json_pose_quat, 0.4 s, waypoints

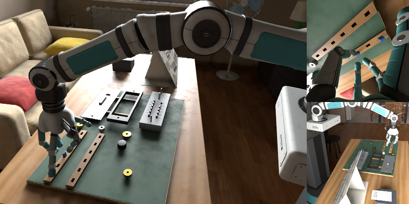R 751 223 61, -1 0 -100, 98 18 -1, 27, tips 0 -21 146, 112 -37 129, 12 17 146, -13 18 147, -113 -36 129. Base. Camera 300 638 591, 30 -79 -53, -92 -38 5
{"arm": {"position": [0.751, 0.223, 0.061], "rotation": [0.003, -0.640, -0.768, 0.003], "gripper": 0.027, "thumb": [0.000, -0.021, 0.146], "index": [0.112, -0.037, 0.129], "middle": [0.012, 0.017, 0.146], "ring": [-0.013, 0.018, 0.147], "little": [-0.113, -0.036, 0.129]}, "base": [0.000, 0.000, 0.000]}

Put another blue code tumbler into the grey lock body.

{"arm": {"position": [0.751, 0.222, 0.043], "gripper": 0.018, "thumb": [0.000, -0.017, 0.147], "middle": [0.010, 0.013, 0.147], "ring": [-0.010, 0.014, 0.147], "little": [-0.113, -0.037, 0.129]}}
